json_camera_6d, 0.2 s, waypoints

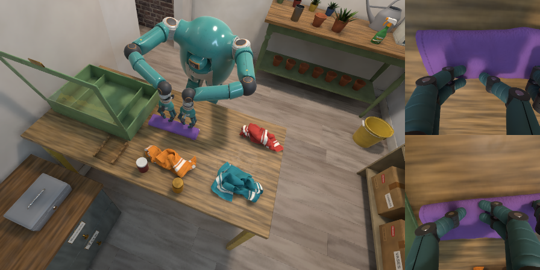R -212 -105 1256, -8 57 82, 93 34 -15, 20, tips 0 -19 145, 12 18 147, -12 18 147. L -93 -67 1242, -10 57 81, -93 -34 13, 20, tips 0 19 145, 12 -18 147, -12 -18 146. Base. Camera 1021, 9 -57 -81
{"right": {"position": [-0.212, -0.105, 1.256], "rotation": [0.361, -0.748, 0.557, 0.929, 0.340, -0.145], "gripper": 0.020, "thumb": [0.000, -0.019, 0.145], "index": [0.012, 0.018, 0.147], "middle": [-0.012, 0.018, 0.147]}, "left": {"position": [-0.093, -0.067, 1.242], "rotation": [-0.353, 0.743, -0.568, -0.931, -0.342, 0.130], "gripper": 0.020, "thumb": [0.000, 0.019, 0.145], "index": [0.012, -0.018, 0.147], "middle": [-0.012, -0.018, 0.146]}, "base": [0.000, 0.000, 0.000]}

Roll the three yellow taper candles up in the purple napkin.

{"right": {"position": [-0.217, -0.096, 1.251], "rotation": [0.361, -0.748, 0.557, 0.929, 0.340, -0.146], "gripper": 0.021, "thumb": [0.000, -0.019, 0.145], "index": [0.012, 0.019, 0.146], "middle": [-0.012, 0.018, 0.147]}, "left": {"position": [-0.096, -0.058, 1.237], "rotation": [-0.352, 0.743, -0.569, -0.931, -0.342, 0.130], "gripper": 0.021, "thumb": [0.000, 0.019, 0.145], "index": [0.012, -0.018, 0.147], "middle": [-0.012, -0.018, 0.147]}, "base": [0.000, 0.000, 0.000]}
